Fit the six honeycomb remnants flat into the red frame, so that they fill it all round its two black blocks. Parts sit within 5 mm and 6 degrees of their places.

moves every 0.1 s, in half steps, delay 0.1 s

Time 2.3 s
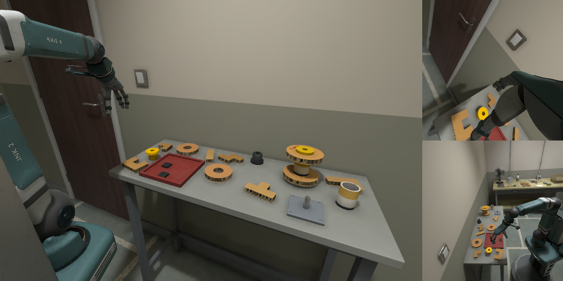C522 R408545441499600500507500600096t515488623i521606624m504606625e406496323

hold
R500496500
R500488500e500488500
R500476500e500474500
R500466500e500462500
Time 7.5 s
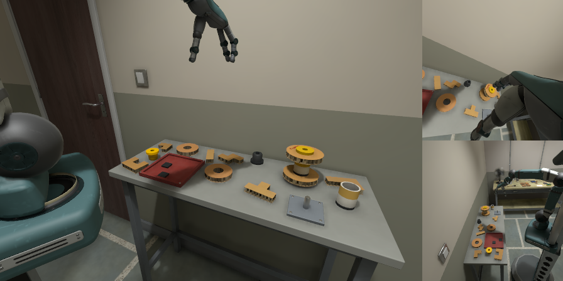C522 R503499389499600501585500553096t515488623i521606624m504606625e407451323

B500500421
B500500424
R500500500 B500500429
B500500433
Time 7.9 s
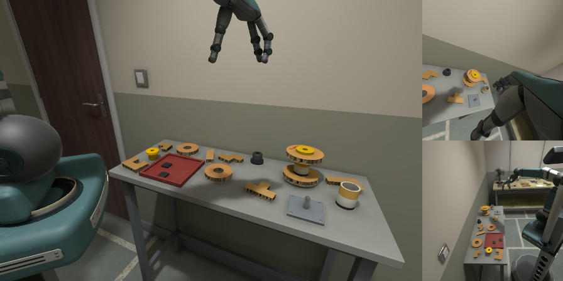C522 R517499364500600501595500532096t515488623i521606624m504606625e407451322

B500500437
B500500442
B500500447
B500500453
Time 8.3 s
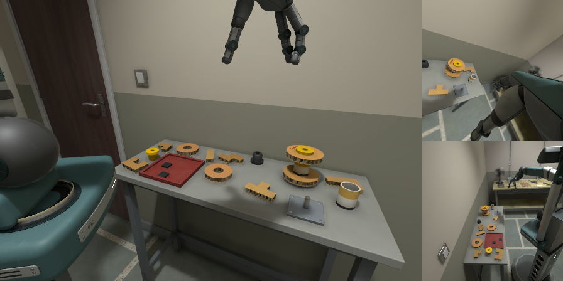C522 R523499342500600501599500513096t515488623i521606624m504606625e407451322

R500500500 B500500459
B500500466
B500500472
R500500500 B500500479
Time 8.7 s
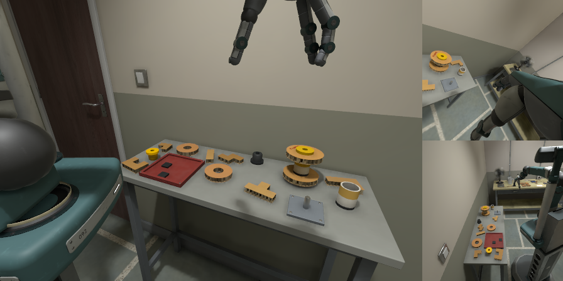C522 R524499327500600501600500500096t515488623i521606624m504606625e407451322

B500500486
R499500502 B500500493
B501500502
B504500514
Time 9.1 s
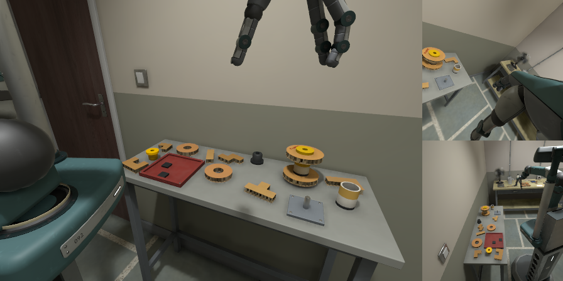C522 R524500322500600501600500496096t515488623i521606624m504606625e407451321

B507500529
B511500543
R501500503 B514501555
B516501565
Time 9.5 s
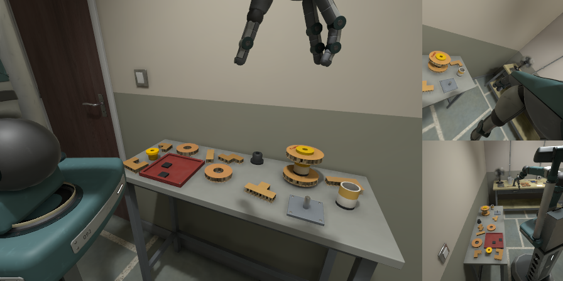C522 R527499331500600501600500503096t515488623i521606624m504606625e410451322

B518501570
B519501573
B519501575
B518501573
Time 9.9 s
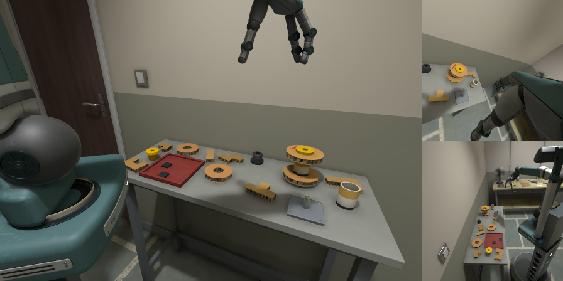C522 R530499356500600501597500524096t515488623i521606624m504606625e417451323

B517501568
B516501561
B513501551
B510501538
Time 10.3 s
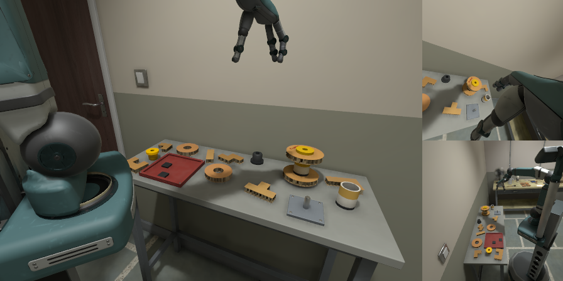C522 R528499381499600501590500543096t515488623i521606624m504606625e424451326

B506500524
R499500497 B503500511
hold
hold
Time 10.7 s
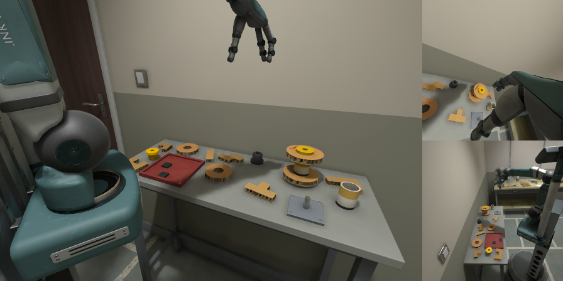C522 R525500391499600501586500550096t515488623i521606624m504606625e427451327

hold
hold
Rm500499500
Ri498500500m500488501
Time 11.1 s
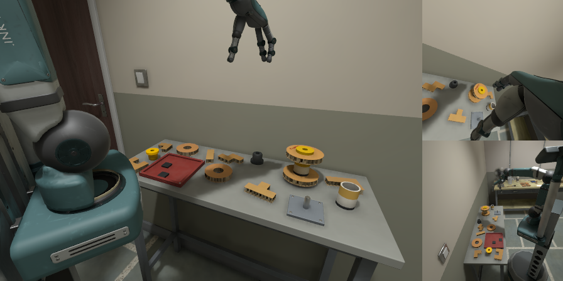C522 R525500391499600501586500550096t515488623i521606624m504606625e427451327

Ri496500500m500457488
Ri495500500m501442464
Rm502456455
Ri498500500m502480465
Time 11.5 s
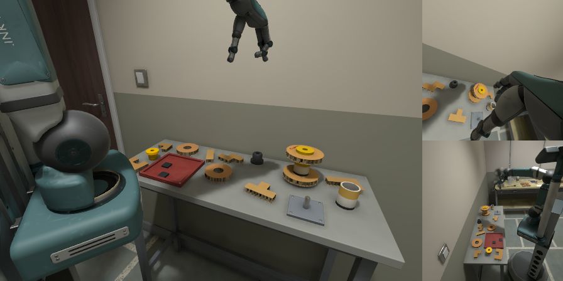C522 R525500391499600501586500550076t515488623i517605624m505554603e427451327

Rm501495485
Rm500498493
Rm500500495
R500508500t500510501i499490501
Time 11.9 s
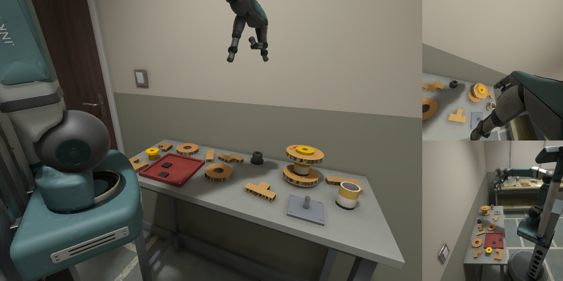C522 R525500391499600501586500550072t515488623i516605624m506543577e427451327

R503526499t500512501i499489501
R511552500503502499500t500514501i500486501
R525582502505506498500t500512500i500487500
R543600501508512497500t500513500i500487500
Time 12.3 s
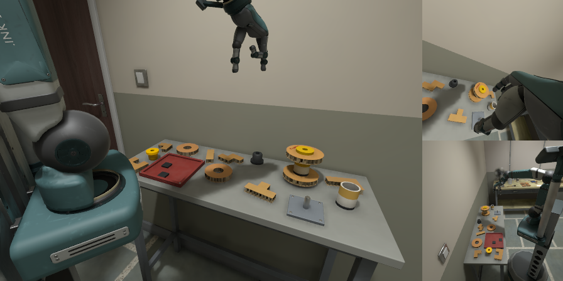C522 R527508391500600502587499549051t515501624i515591625m506544574e427451327

R562604503511516496500t500504500i500497500
R577600503512518492500t500516499i501486499m500500498
R589592501515520491500t500502500i500497500m500499500
R598584501517522492500t501516498i502483498m500500498
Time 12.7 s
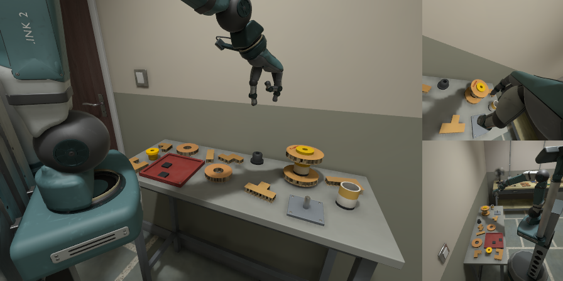C522 R541529392504599509592493538031t515515624i515578625m506544573e438450334

R604578501516524494500t500497500i500504500m500500501
R608574503518522495500
R610570502518522495500i499509501
R613566501517522496500
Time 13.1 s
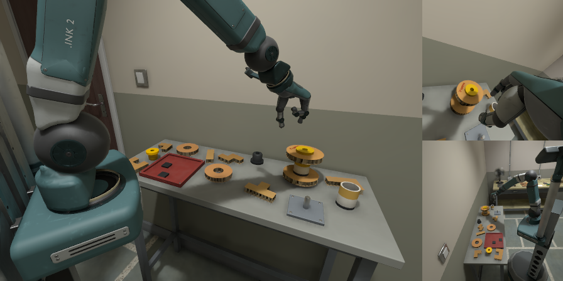C522 R563546394510598520597486521031t515515624i516578625m506544574e459453343

R616564500515522500500
R616562500514520502500
R616562500514520502500
R615562502514520504500
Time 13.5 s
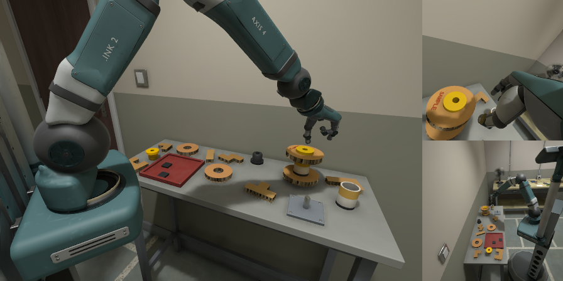C522 R587560395512595528599486504034t515513624i515580625m506544574e482463350

R615564502512520507500
R613568501511520509500
R610574502511518509500
R600580500509516508500
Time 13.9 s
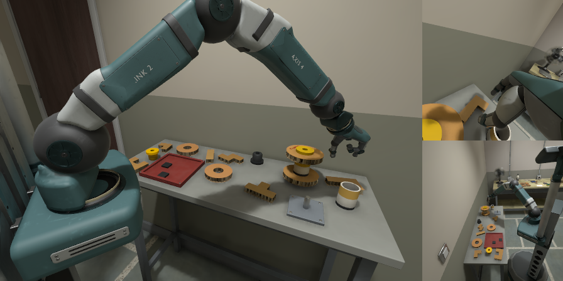C522 R611574396510593535599493489034t515513624i515580625m506544574e502481354

R585588500508514508500
R564584499507512505500
R535564500
R514538497502502501500
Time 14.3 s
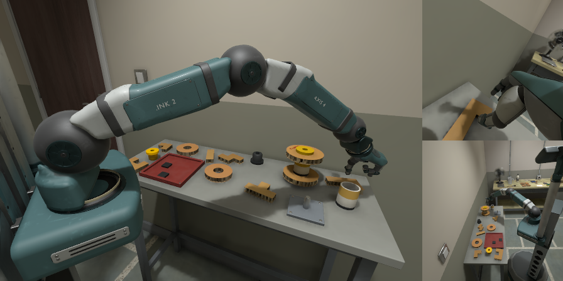C522 R627593396508592539598500480034t515513624i515580625m506544574e516506356

R503514497
R501504498
hold
hold
R501508498
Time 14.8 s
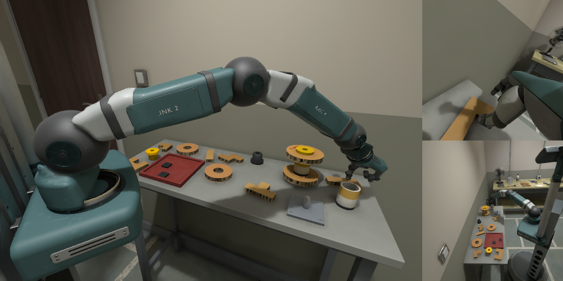C522 R627596396508592539598500479034t515513624i515580625m506544574e517512356

R499518497
R499530497
R500536500
R500532500
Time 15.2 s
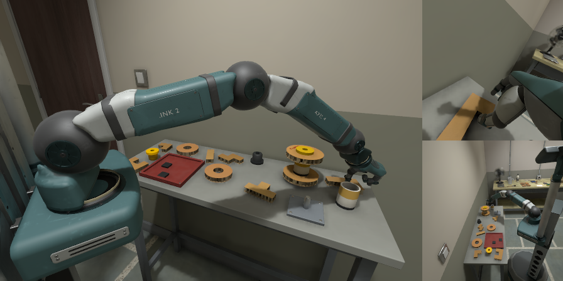C522 R627600396508592539598500479034t515513624i515580625m506544574e518514356

R500522500t500506500i500495500
hold
R500504500i500495500
R500500500t500504500i500495500
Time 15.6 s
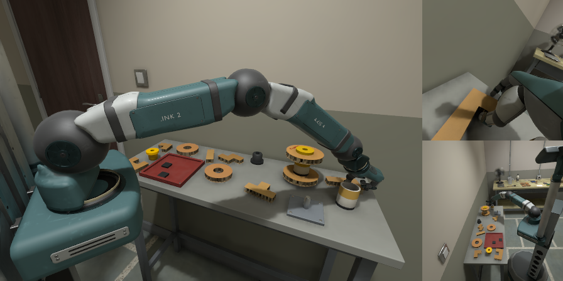C522 R627604396508592539598500479027t515518624i515576626m506544574e519517357

Rt500504500i500495500
Ri500495500
Rt500504500i500495500
Rt500504500i500495500
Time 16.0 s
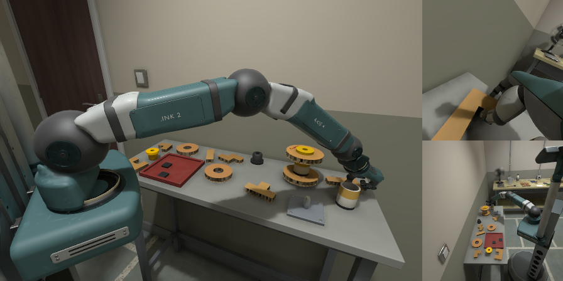C522 R627605396508592539598500479021t515522624i516571626m506544574e519517357

Rt500504500i500494500
Rt500502499i500497499
Rt500504499i500495498m500500497
R502500496493494501500
R502498494487488501500t500506499i500494499m500500497
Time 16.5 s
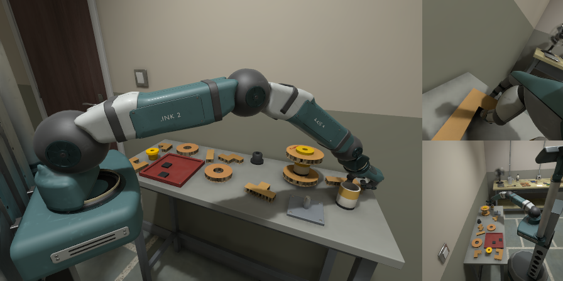C522 R627605396508592538598500480018t515523624i515568625m506544573e519517357

R505498493480478502500m500500497
R506498492472470503500
R505500493469466502500m500500497
R505500498470464498500
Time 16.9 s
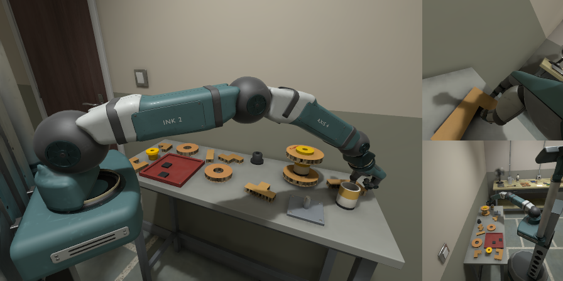C522 R628604393501597523600500498018t515523624i515568625m506544569e519521356

R503500503473462497500
R501500507474464495500
R501500507480472496500
R501498507486480496500
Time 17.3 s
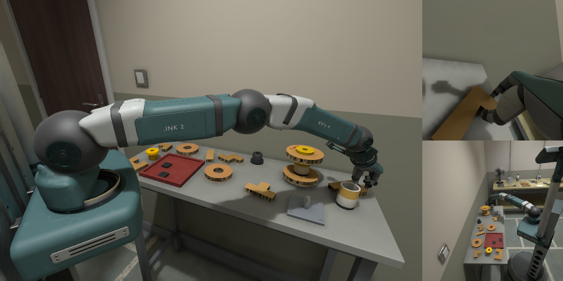C522 R629604393500600503597500524018t515523624i515568625m506544568e520528357

R500482504
R499462502498496499500
R500436500
R500414500
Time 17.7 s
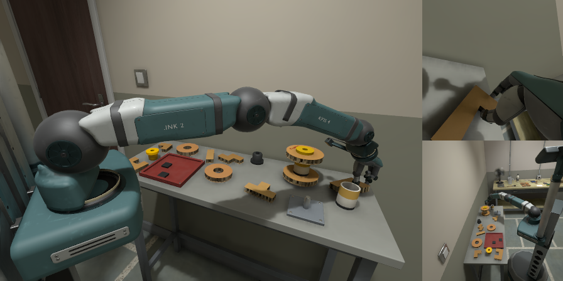C522 R629599394501600498595500531018t515523624i515568625m506544568e520526358

R498392499499500502500
R493380497497498503500
R472384490489488504500
R447400481479474508500
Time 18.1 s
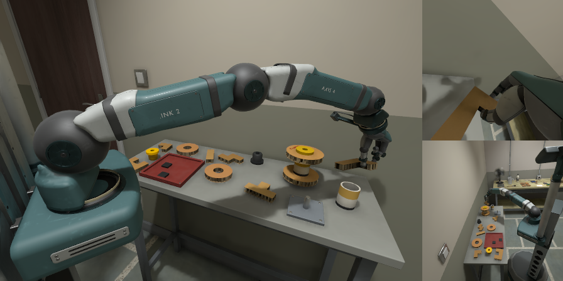C522 R628576393500600496594501533018t515523624i515568625m506544568e518515357

R417432475468458514500
R394466474463446519500
R383488478463440521500
R382498482464436522500
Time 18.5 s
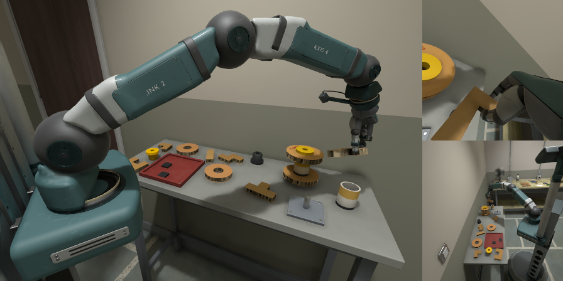C522 R609563387496596472578521559018t515523624i515568625m506544568e509493356

R381504488466432523500
R382508495470432524500
R383510504474432524500
R383512508477430523500
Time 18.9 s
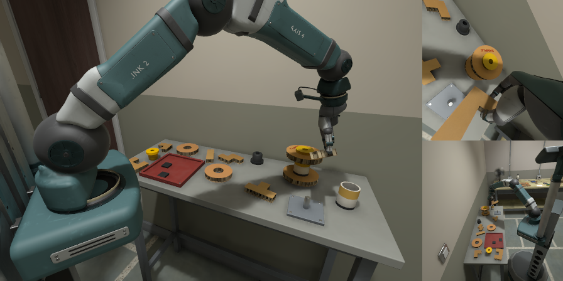C522 R584563384501587450537546581018t515523624i515568625m506544568e498478356

R383514513479428524500
R385514518481428524500
R387516521483430523500
R386516523486428522500
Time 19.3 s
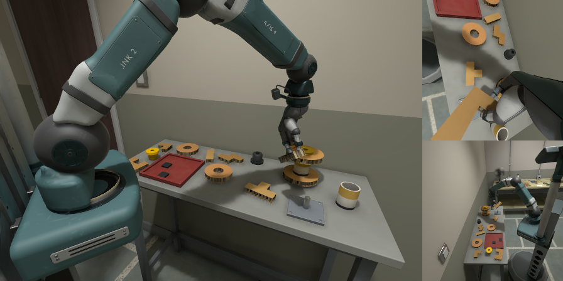C522 R560565387517580443485559579018t515523624i515568625m506544568e488470358

R387516525488428523500
R388516528489428526500
R391518529490428524500
R391518529492428525500
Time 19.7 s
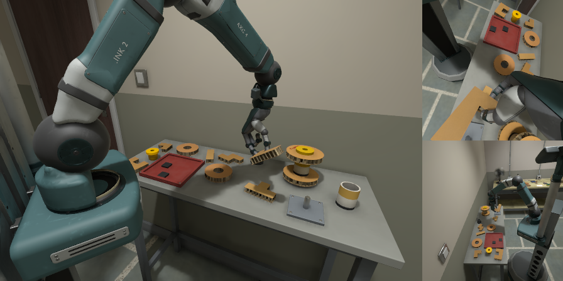C522 R536569393533580450438558553018t515523624i515568625m506544568e479465362

R392518528492428525500
R394520528493428525500t499506499
R396522529493428525500
R397522527493428525500
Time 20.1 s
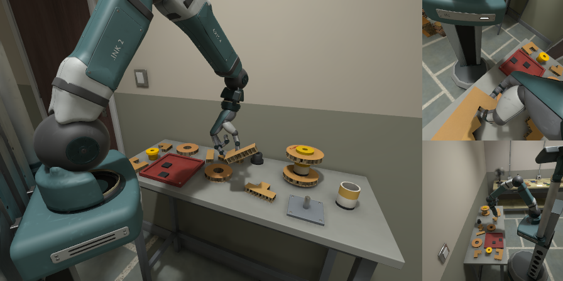C522 R513572401541585466412547509018t515523624i515568625m506544568e470463366

R399524526493428527500
R402526525493428527500
R402530525492428529500
R402532525490430528500
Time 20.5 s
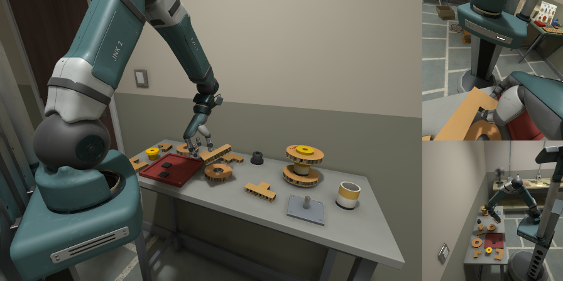C522 R490578408538591483414528459018t514523624i515568625m506544568e462463373

R404538522490432528500
R409546519490434528500
R421556516491442527500
R435562513490452522500
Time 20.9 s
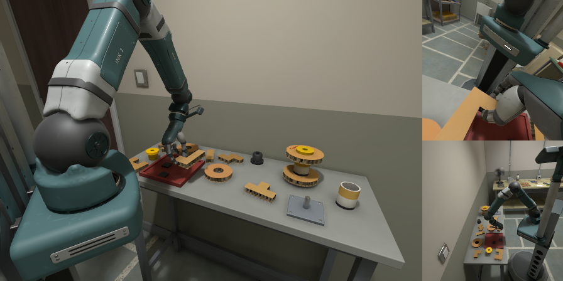C522 R468587414525597492441508419018t514523624i515568625m506544568e454468384

R462556508494470515500
R486544503499486508500
R498524499
hold
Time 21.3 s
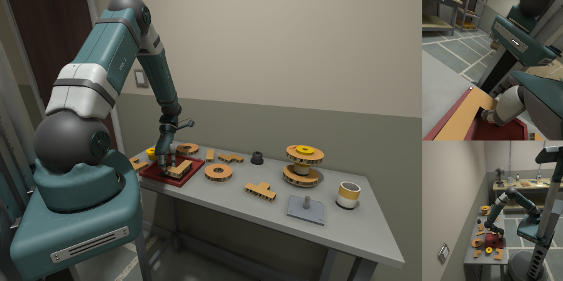C522 R460598415517598492458500409018t514523624i515568625m506544568e450476394

R503500499500500500500
hold
hold
R501502498498502499500
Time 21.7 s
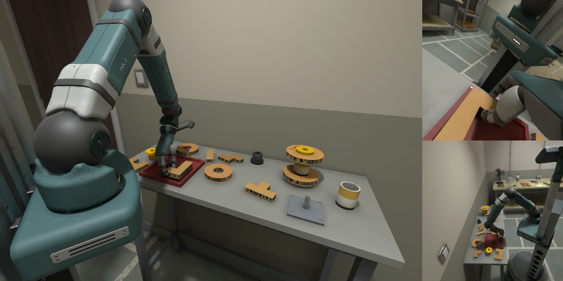C522 R460598415517598492458500409018t514523624i515568625m506544568e450476395

R499506497497504497500t502506499
R499508497497504497500
R500506500
R500506500
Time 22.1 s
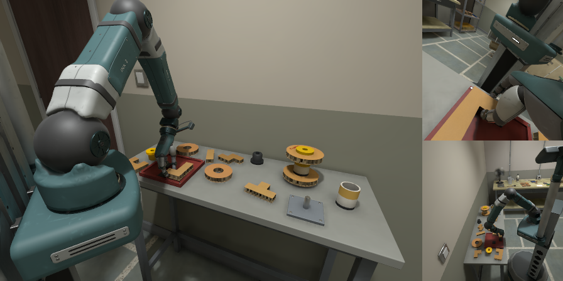C522 R460599415518598490456499410018t515523624i515568625m506544568e450477396

R500508500
R501510498
R501512498
hold
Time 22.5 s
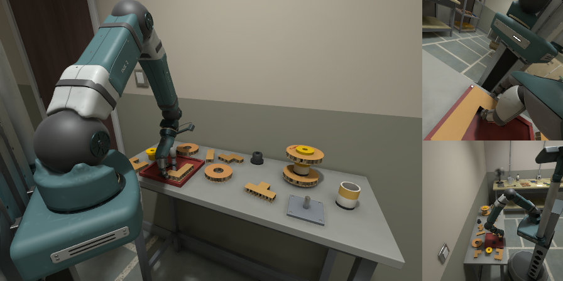C522 R460601415518598490456499410018t515523624i515568625m506544568e450478397

R501504498500502500500
hold
hold
R500496500500500500500
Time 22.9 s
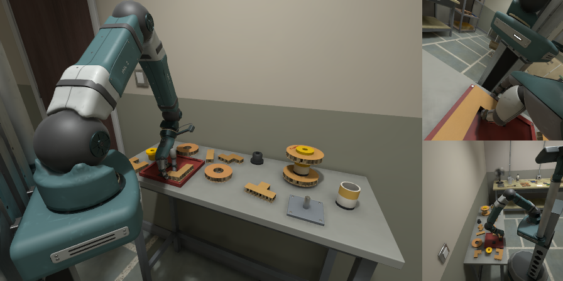C522 R460602414518598490455499410018t515523624i515568625m506544568e451479397

R500490500
R500486500t500506499i501495499
R500486500
R500490500
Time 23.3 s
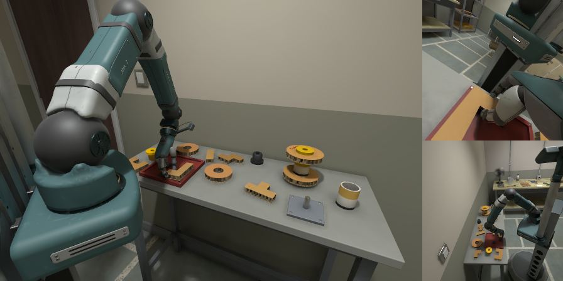C522 R460600414518598490456499410018t515523624i515568625m506544568e450478396

hold
hold
hold
R499502502499498502500
R497504503501496503500
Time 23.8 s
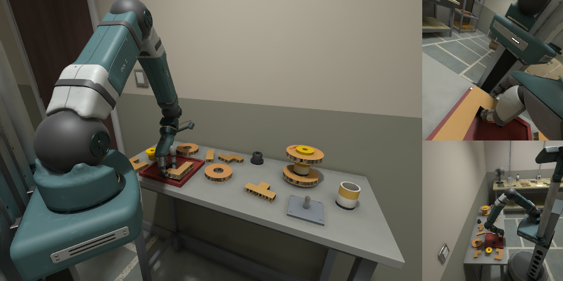C522 R460599415518598490456499410018t515523624i515568625m506544568e450477396

R497504503
hold
R500504500
R500508500
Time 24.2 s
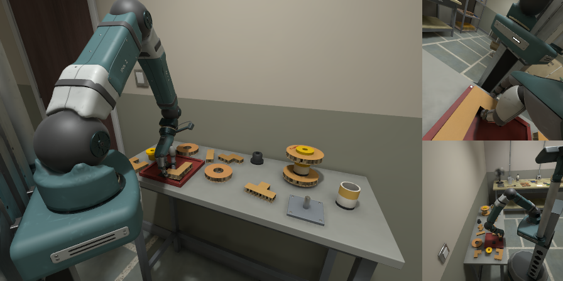C522 R460600415518598491457499410018t515523624i515568625m506544568e450478396

R500512500
R501512498
R502508496
R502504496
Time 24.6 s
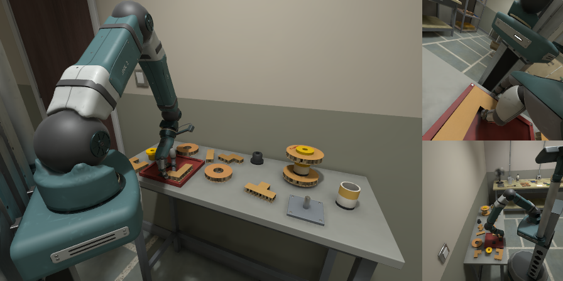C522 R460602415518598490457499410018t515523624i515568625m506544568e450479397

hold
hold
Rt500504500i501496500
Rt500501500i500499500
Rt500499500i500501500
